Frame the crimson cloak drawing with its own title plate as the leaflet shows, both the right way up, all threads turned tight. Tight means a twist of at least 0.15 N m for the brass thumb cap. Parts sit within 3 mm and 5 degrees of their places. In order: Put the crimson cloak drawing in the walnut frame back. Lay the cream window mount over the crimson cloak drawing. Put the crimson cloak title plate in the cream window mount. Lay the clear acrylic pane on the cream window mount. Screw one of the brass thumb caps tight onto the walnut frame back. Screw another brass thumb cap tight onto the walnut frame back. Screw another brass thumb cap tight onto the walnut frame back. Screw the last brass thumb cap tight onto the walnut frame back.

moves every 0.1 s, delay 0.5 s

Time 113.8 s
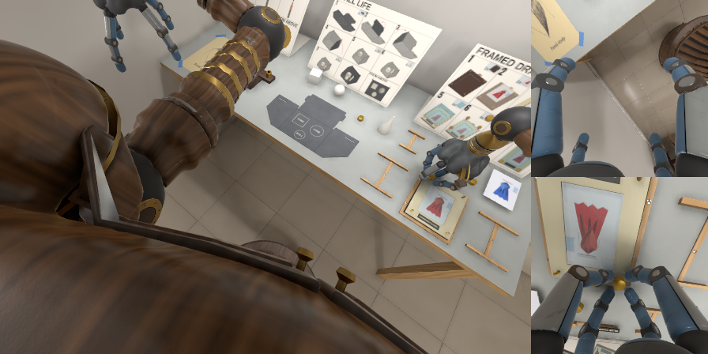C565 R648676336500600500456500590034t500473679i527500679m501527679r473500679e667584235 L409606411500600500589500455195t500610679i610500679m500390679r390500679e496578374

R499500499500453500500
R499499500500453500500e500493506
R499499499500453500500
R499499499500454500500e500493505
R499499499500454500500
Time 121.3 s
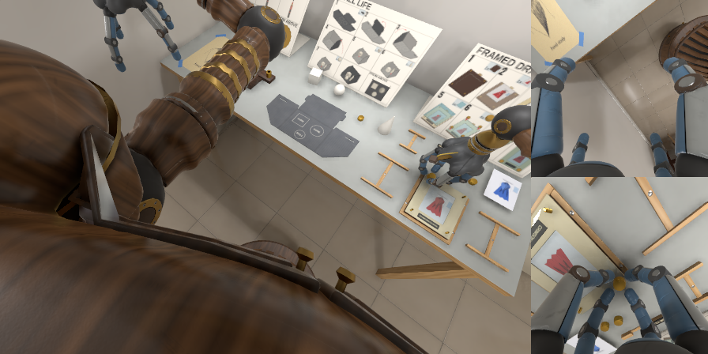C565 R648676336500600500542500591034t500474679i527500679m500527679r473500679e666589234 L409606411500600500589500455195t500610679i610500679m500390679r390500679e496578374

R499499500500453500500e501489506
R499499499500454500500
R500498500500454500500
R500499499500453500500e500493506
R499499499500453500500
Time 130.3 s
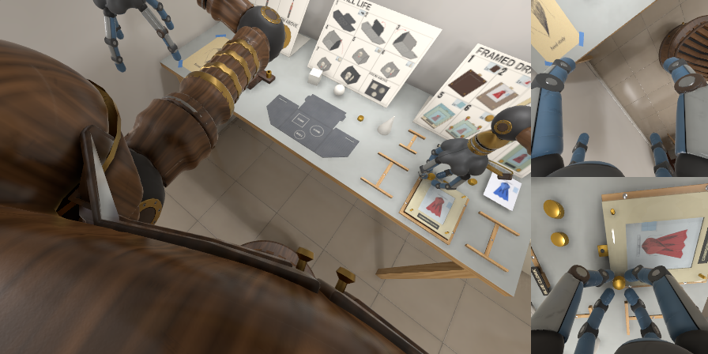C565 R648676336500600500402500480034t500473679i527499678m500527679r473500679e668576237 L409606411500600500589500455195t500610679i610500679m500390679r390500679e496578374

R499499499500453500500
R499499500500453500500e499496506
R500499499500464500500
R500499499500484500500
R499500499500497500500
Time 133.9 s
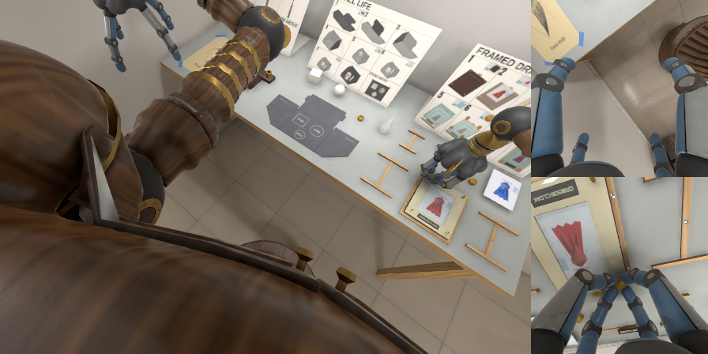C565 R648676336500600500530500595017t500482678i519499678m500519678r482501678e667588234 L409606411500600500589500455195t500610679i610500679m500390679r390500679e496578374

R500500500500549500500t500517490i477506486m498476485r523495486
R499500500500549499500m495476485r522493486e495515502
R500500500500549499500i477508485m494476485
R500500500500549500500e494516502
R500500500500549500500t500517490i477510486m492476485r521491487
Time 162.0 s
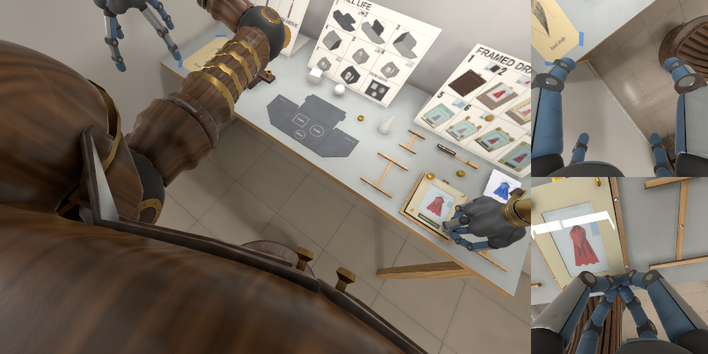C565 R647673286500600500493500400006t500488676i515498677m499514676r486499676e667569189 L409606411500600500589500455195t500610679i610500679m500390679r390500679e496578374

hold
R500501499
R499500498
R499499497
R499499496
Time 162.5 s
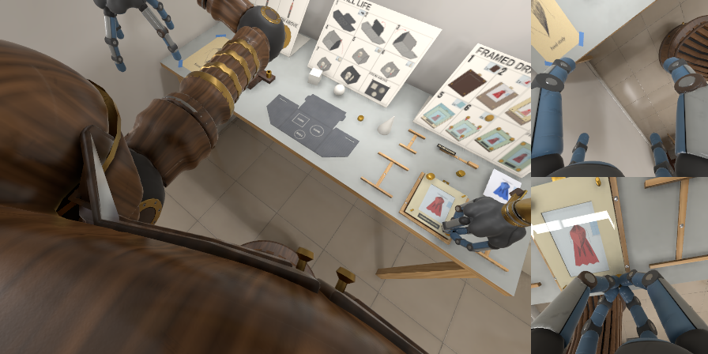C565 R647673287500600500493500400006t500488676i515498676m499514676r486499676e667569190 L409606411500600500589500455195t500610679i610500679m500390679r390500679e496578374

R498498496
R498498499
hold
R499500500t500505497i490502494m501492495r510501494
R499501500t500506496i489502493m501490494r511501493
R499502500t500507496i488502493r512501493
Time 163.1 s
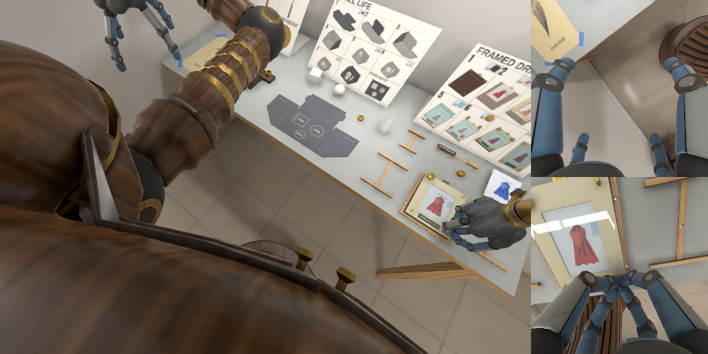C565 R646673286500600500493500400006t500488676i515498676m499514676r486499676e667568188 L409606411500600500589500455195t500610679i610500679m500390679r390500679e496578374

R498502499
R498501498
R497500499
hold
R498500500
hold
R498501500
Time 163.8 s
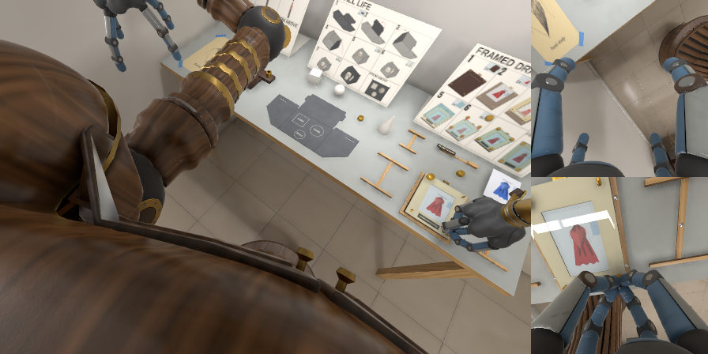C565 R647673286500600500493500400006t500488676i515498676m499514676r486499676e667569189 L409606411500600500589500455195t500610679i610500679m500390679r390500679e496578374

hold
R498502499
R497501500
R497500500
hold
R498500500
R499501500
hold
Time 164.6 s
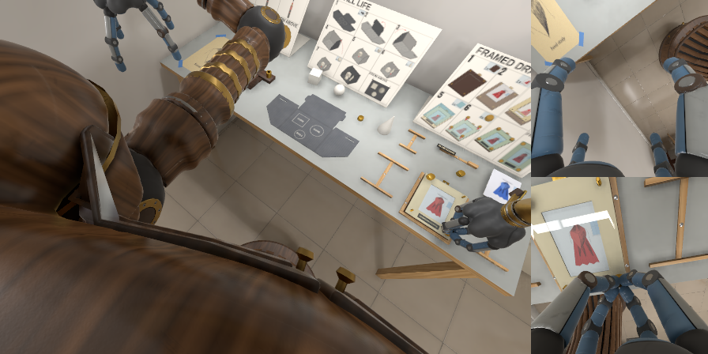C565 R646673286500600500493500400006t500488676i515499677m499514676r486499676e667569189 L409606411500600500589500455195t500610679i610500679m500390679r390500679e496578374

R498501500
R497499501
hold
R499500500
R499501499t500505497i489501494m501491495r510501494
Rt500506496i488501492m501489493r512501492
R499502499
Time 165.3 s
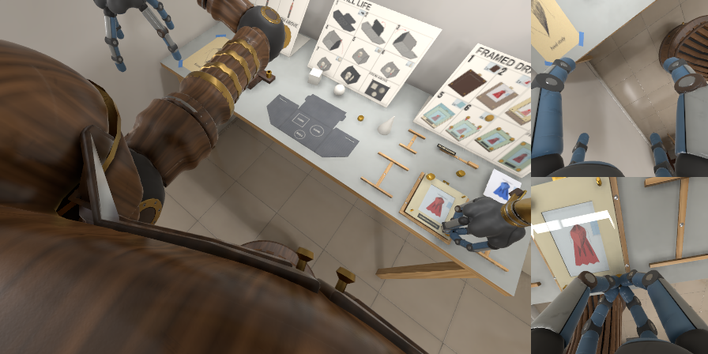C565 R646673286500600500493500400006t500488676i515499677m499514676r486499676e667569190 L409606411500600500589500455195t500610679i610500679m500390679r390500679e496578374

hold
R499500500i488501493r512501493
R498499501
R498499502
R499498502
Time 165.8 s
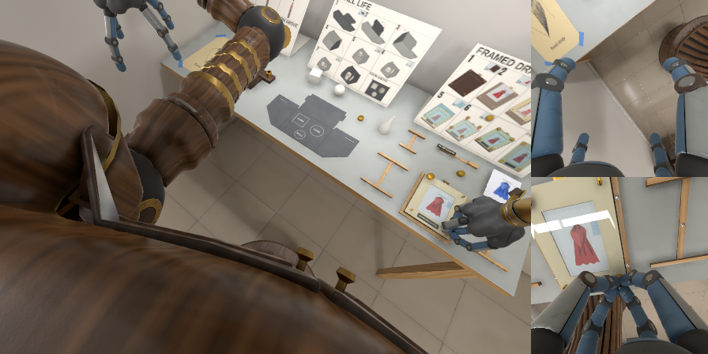C565 R646673286500600500493500400006t500488676i515499676m499514676r486499676e667569190 L409606411500600500589500455195t500610679i610500679m500390679r390500679e496578374

R499498501
R499499499
hold
R499500499t500504497i490501494m500491495r509500494
R499501499t500502499i493501496m500494497r507500496
R498502500t500503498i492501495m500493496
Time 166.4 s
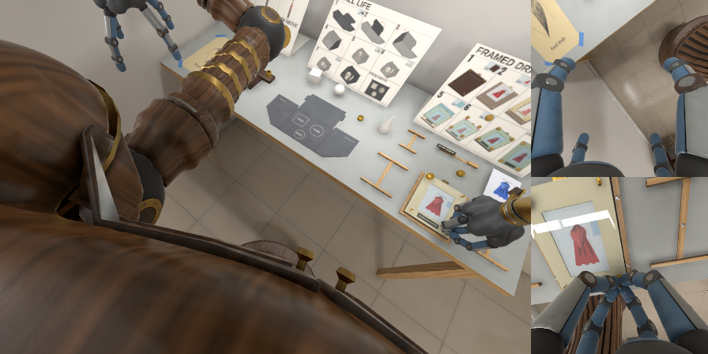C565 R646673287500600500493500400006t500489676i515499676m500514676r487500676e667569190 L409606411500600500589500455195t500610679i610500679m500390679r390500679e496578374

R499501501t500504498i490501495m500491496r509500495
R499500501t500506497i488501493m500489494r511500493
R500499501r512500493
R500500500
hold
R499501499
hold
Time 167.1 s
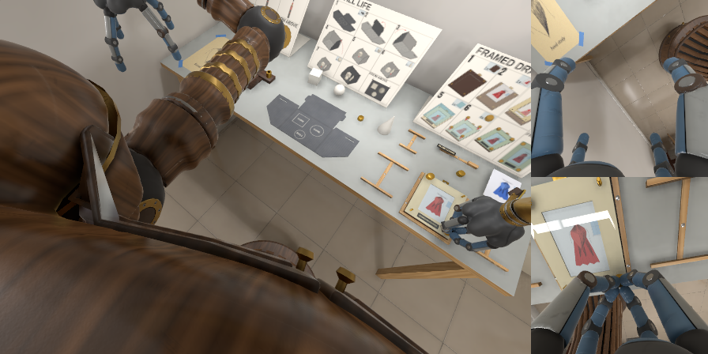C565 R646673287500600500493500400006t500488676i515499676m500514676r487500676e667569190 L409606411500600500589500455195t500610679i610500679m500390679r390500679e496578374

R499502500
R501501501
R502500501
R499500500
hold
R497501499
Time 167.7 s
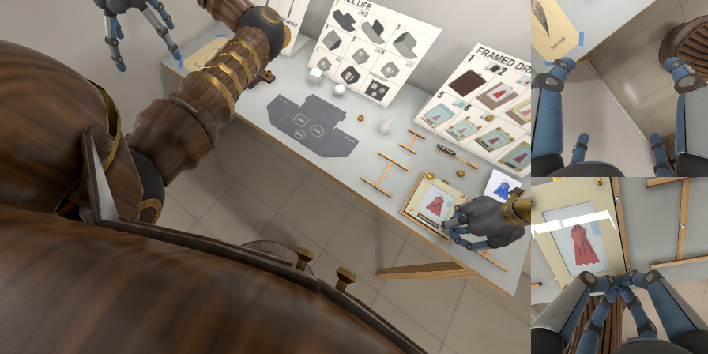C565 R646673287500600500493500400006t500489676i515499676m500514676r487500676e667569190 L409606411500600500589500455195t500610679i610500679m500390679r390500679e496578374

R498501498
hold
R499501499
R500500499
hold
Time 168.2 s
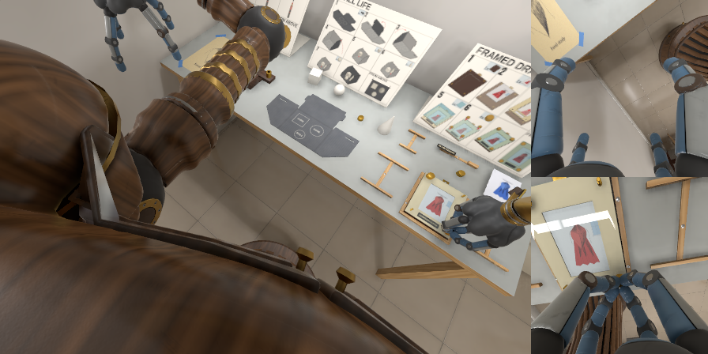C565 R646673287500600500493500400006t500489676i515499676m500514676r487500676e667569190 L409606411500600500589500455195t500610679i610500679m500390679r390500679e496578374

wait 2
R499501499
hold
R501501499
R502500498
R503499498
R503498499
R500498498
R499499498
R499501499i491500495m500494497r511500494
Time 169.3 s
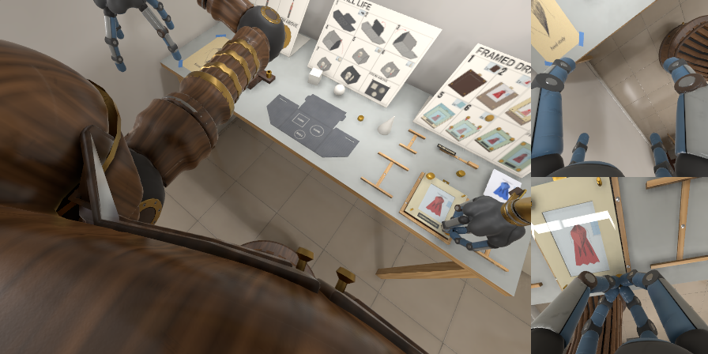C565 R647673287500600500493500400006t500489676i515499676m500514676r487500676e667569190 L409606411500600500589500455195t500610679i610500679m500390679r390500679e496578374

R499499499t500505497i490500494m500493496r512500493
hold
hold
hold
R499499500
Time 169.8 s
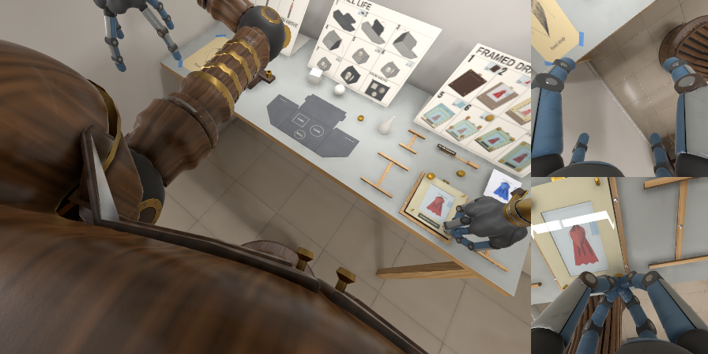C565 R647673286500600500493500400000t500490675i512500675m500509673r488500676e667569189 L409606411500600500589500455195t500610679i610500679m500390679r390500679e496578374

Rt500491504i506500504m500509505r494500503
Rt500485504i512500504m500515505r488500503
Rt500484504i514500504m500517505r486500503
Rt500490501i510500501
hold
Rt500499500
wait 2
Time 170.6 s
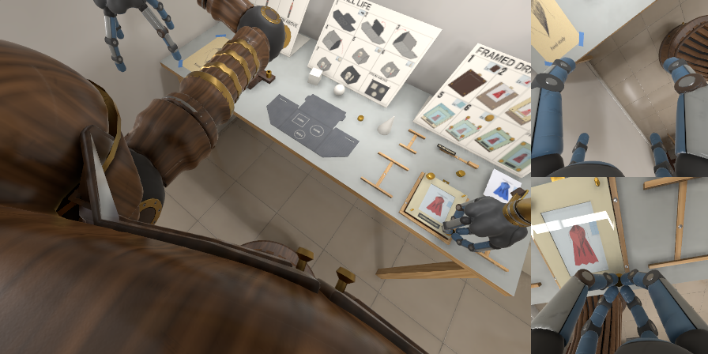C565 R647673286500600500493500400025t500477679i522500678m500521678r479500678e667569189 L409606411500600500589500455195t500610679i610500679m500390679r390500679e496578374

R499503500
R499507500
R499507500
R499504500
hold
R498500500
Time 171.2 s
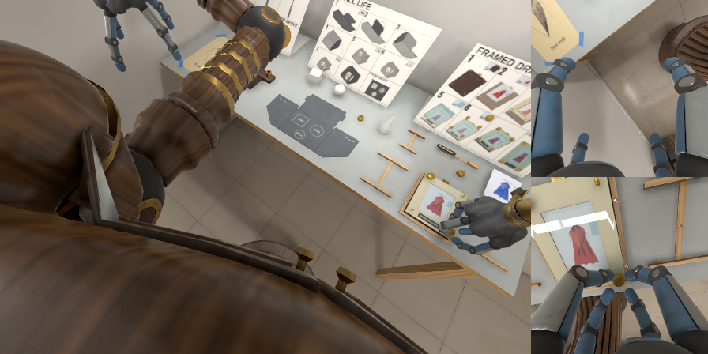C565 R647674286500600500493500400034t500473679i527500678m500527679r473500679e667569189 L409606411500600500589500455195t500610679i610500679m500390679r390500679e496578374

hold
hold
R499499499500501500500t500503500i498500501m500497500r503500500
R499499499500502500500t500505500i496500501m500495500r505500500
R499499499500503500500t500505500i495500500m500495500r506500500
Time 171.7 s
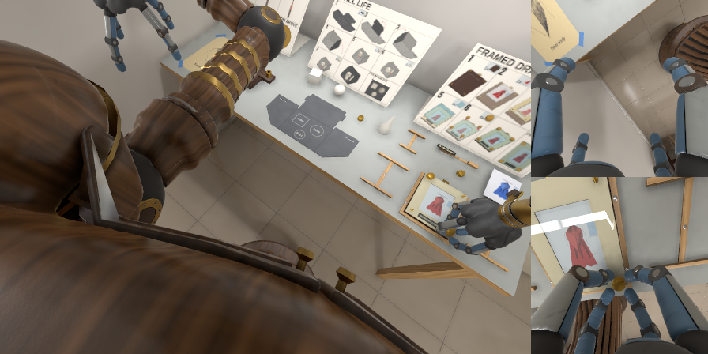C565 R647676287500600500493500400034t500473679i527500678m500527679r473500679e667571190 L409606411500600500589500455195t500610679i610500679m500390679r390500679e496578374

R499499500500507500500t500505500i494500500m500494500r506500500
R499499500500523500500t500505500i494500500m500494500r506500500
R499499499500539499500t500500499i494500500m500494500r506500500
R500500499500547499500t500501499i497501499m500498499r502500499
R499500499500549500500t500506497i493501496m500493496r508500495
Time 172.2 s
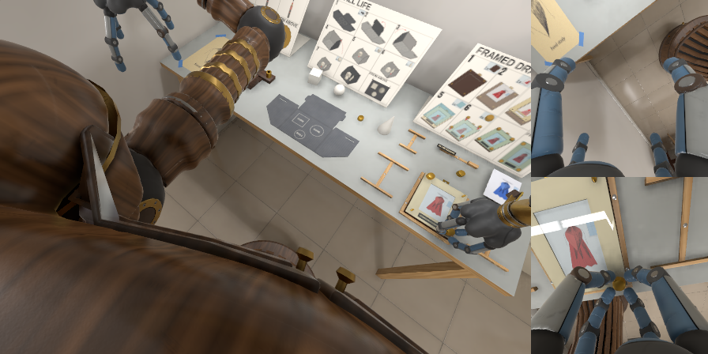C565 R647676286500600500490500400026t500478679i524500679m500523679r477500679e667571190 L409606411500600500589500455195t500610679i610500679m500390679r390500679e496578374

R499500499500549500500t500511496i488502493m500488493r513500492
R499500499500549499500t500512494i484501491m499485491r517499490
R499499499500549499500e496518499
R499499499500549500500
R499498499500549500500t500510495i486501492
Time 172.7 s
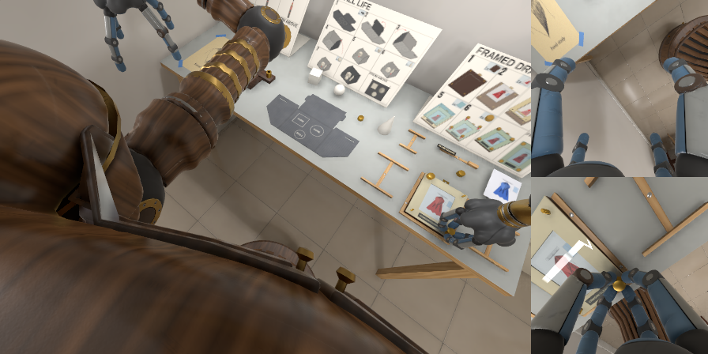C565 R647676287500600500428500430020t500479679i520499680m500519679r481500680e665580187 L409606411500600500589500455195t500610679i610500679m500390679r390500679e496578374

R499498499500549500500
R499499499500549500500
R500499500500550500500
R499499500499550500500
R499499500499549500500e492523503
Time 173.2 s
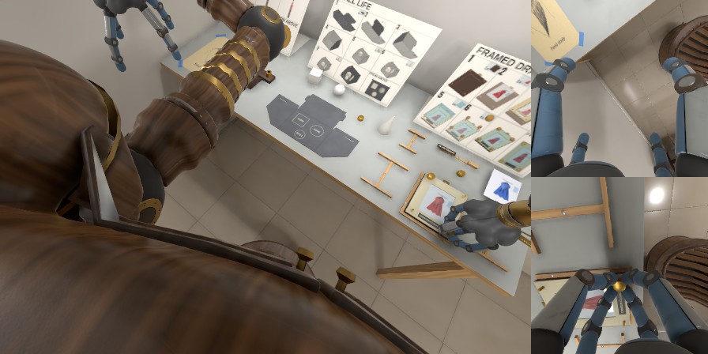C565 R647676286500600500401500517018t500481679i519500679m500519679r481500679e661591184 L409606411500600500589500455195t500610679i610500679m500390679r390500679e496578374

R499499500500549500500
R499498499500550499500
R499499499500551499500
R499499500500551500500e487528505
R499499500500551500500
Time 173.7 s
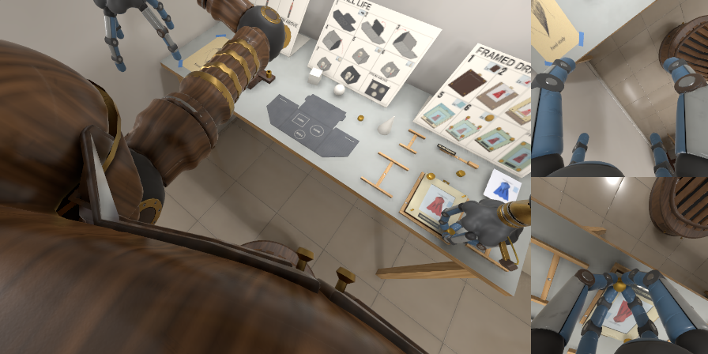C565 R647676287500600500457500590018t500481679i519500679m500519679r482501679e656606182 L409606411500600500589500455195t500610679i610500679m500390679r390500679e496578374

R500498500500551500500
R499498500500552500500m499485492r516497492
R499499499499552499500e481529511
R499499499499553499500
R499499499500553499500e478530513
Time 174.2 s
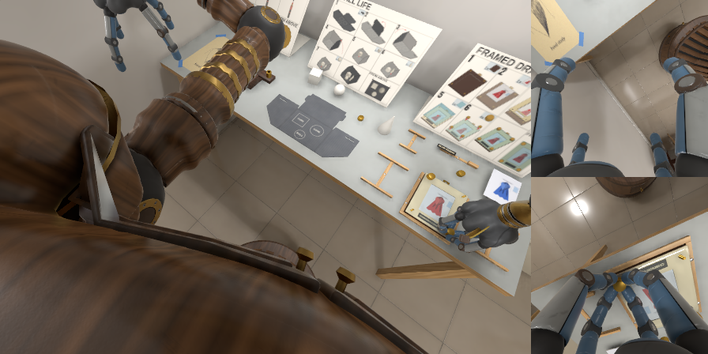C565 R647676287500600500550500587018t500481679i519500679m500519679r482501679e648621183 L409605411500600500589500455195t500610679i610500679m500390679r390500679e496578374

R499499500500550499500
R499499500500548500500e486518511
R499499499500547500500e496505505
R499499499500547499500e501500502
R499499499500547499500e501499502
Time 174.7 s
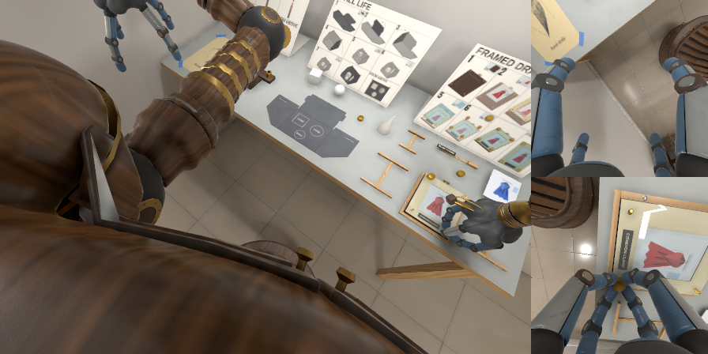C565 R647676286499600500600501504018t500481679i519499679m500519679r482500679e636639188 L409606411500600500589500455195t500610679i610500679m500390679r390500679e496578374

R499499499500547500500e501499502
R499499499500540500500e502499502
R499499500500521499500t500509495i487502493m498487493r515495491
R500499500500506499500t500508496i489503494m497490495r513491493
Rt500509495i487504493m497489494r514490492
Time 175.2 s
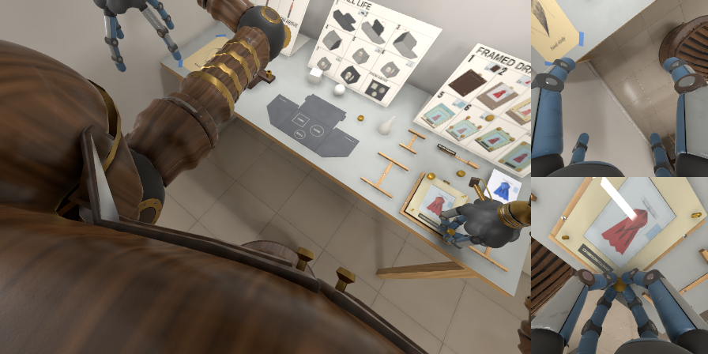C565 R647676286500600500564500423018t500481679i519499679m500519679r482500679e632644190 L409606411500600500589500455195t500610679i610500679m500390679r390500679e496578374

Rt500510494i486504492m497487493r516489491
Rm498487493r517492490
Rt500505498i493501497m499494497r508496496e504496499
R499497500501498499500t500500501i500499500m500501500r500501500e508491497
R499497499501489500500t500499500i501500500m500501500r499500500e517480492
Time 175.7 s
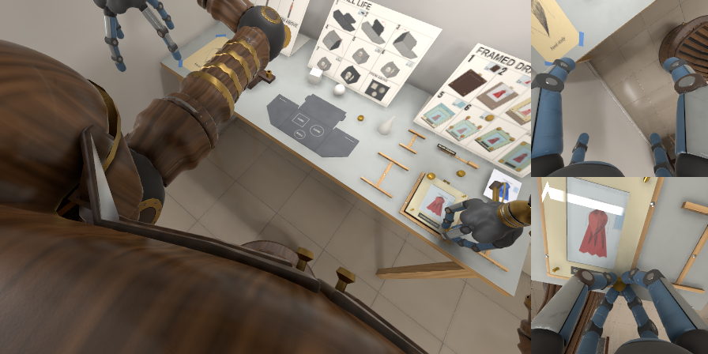C565 R647676287500600500532500405018t500481679i519499679m500518679r481504679e632644191 L409606411500600500589500455195t500610679i610500679m500390679r390500679e496578374

R499498499500478500500t500498500i502500500m500501500r498500500e521475490
R500498499500471500500t500498499i502500499m500502499r498500499
R499499499501466500500t500497500i504500500m500503500r497500500e516478494
R499499499501457500500t500495500i506500500m500506500r494498500
R499499499500450500500t500496500i504501500r495497500
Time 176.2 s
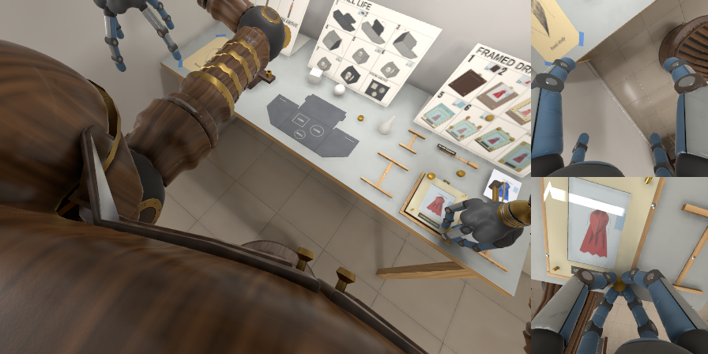C565 R647676287500600500540500408021t500479680i521499679m500520679r480504680e636639188 L409606411500600500589500455195t500610679i610500679m500390679r390500679e496578374

R499499500500448501500e521468496
R500499500500449501500r499498500
R500499499500449501500
R499499499501449501500e516470499
R499498500501450500500
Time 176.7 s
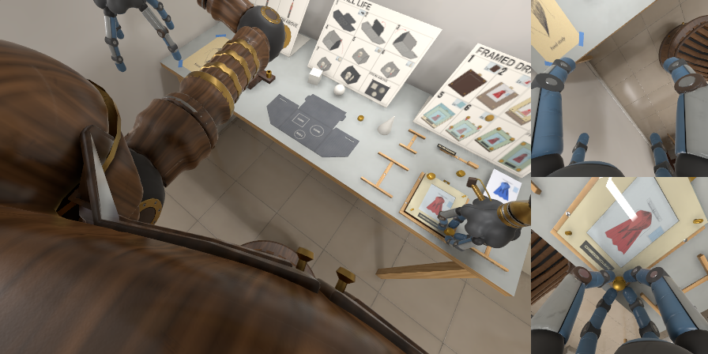C565 R647676287501600500591499459032t500474679i526499679m500525679r474502679e646625184 L409606411500600500589500455195t500610679i610500679m500390679r390500679e496578374

R499498499500450500500
R499499499500450501500
R500499499500451501500e511475504
R499499500500452500500
R499499500500452500500e511474506
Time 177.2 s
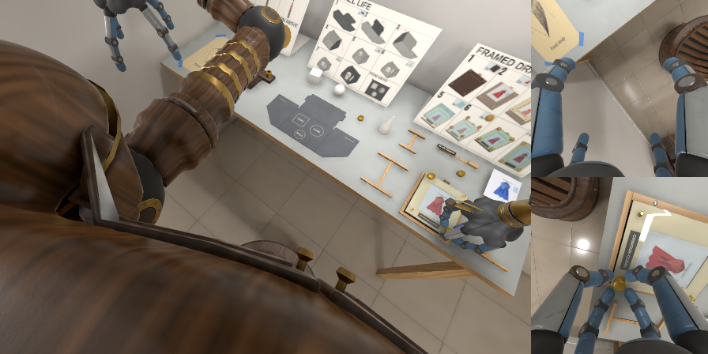C565 R647676287500600500585500553034t500473679i526500679m500527679r473500679e655608183 L409606411500600500589500455195t500610679i610500679m500390679r390500679e496578374

R499499499500451500500
R499499499500451500500
R499498500500452501500
R499499500500452501500e508476507
R499499499501451500500
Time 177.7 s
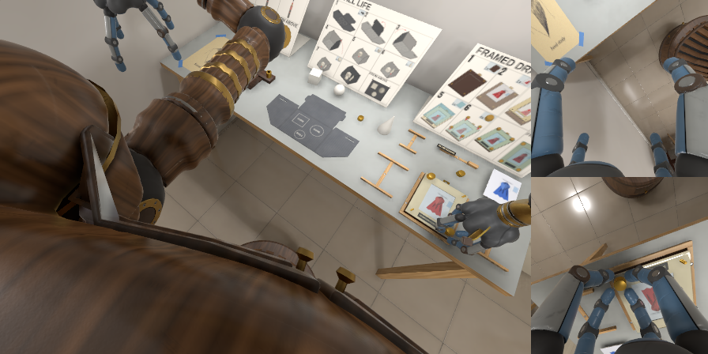C565 R647676287500600499507501600034t500473679i526500679m500527679r473500679e661594184 L409606411500600500589500455195t500610679i610500679m500390679r390500679e496578374

R499499499501451500500
R499498499500452500500
R499499499500452500500
R499499500500452500500e505480510
R500499500500452500500
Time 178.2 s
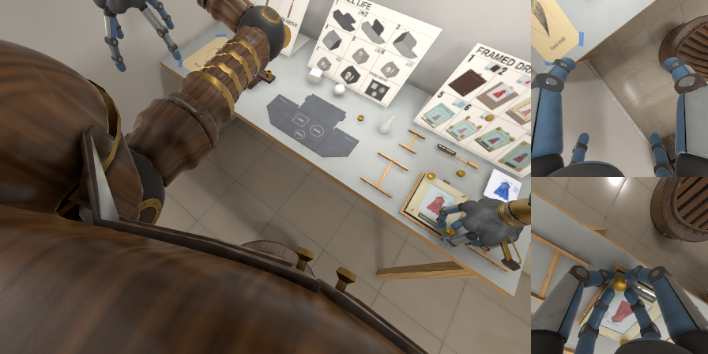C565 R647676286500600500424500564034t500473679i526500679m500527679r473500679e665581186 L409606411500600500589500455195t500610679i610500679m500390679r390500679e496578374

R499499499500451500500
R499498499500451500500
R499498499500452500500e503483510
R499499500501452500500
R499499500501452500500
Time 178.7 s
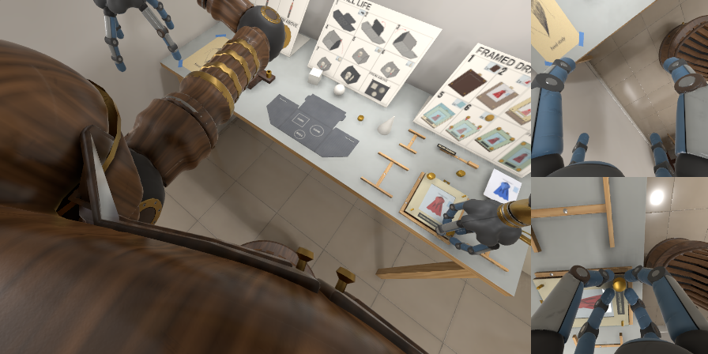C565 R647676287500600500403500477034t500473679i526500679m500527679r473500679e667571190 L409606411500600500589500455195t500610679i610500679m500390679r390500679e496578374

R499499499500456500500
R499499499500474500500
R499499499500492500500
hold
hold
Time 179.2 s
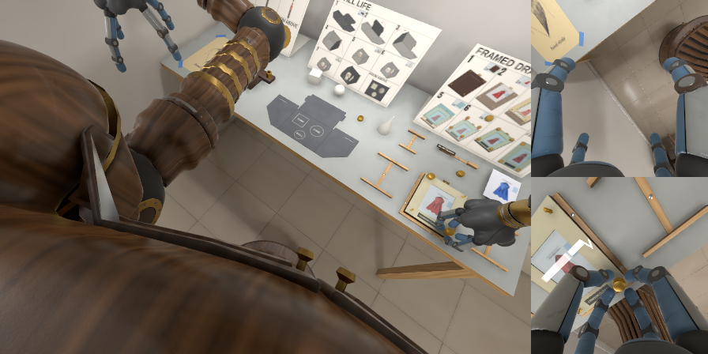C565 R647676287500600500460500408034t500473679i526500679m500527679r473500679e668562193 L409606411500600500589500455195t500610679i610500679m500390679r390500679e496578374

R499499500500501500500t500504500i497500500m500496500r504500500
R499500500500502500500t500506500i495500500m500495500r506500500
R499500499500504500500t500506500i495500500m500495500r506500500
R499499499500508500500t500506500i495500500m500494500r506500500
R499499500500523500500t500506500i495500500m500494500r506500500e501506501
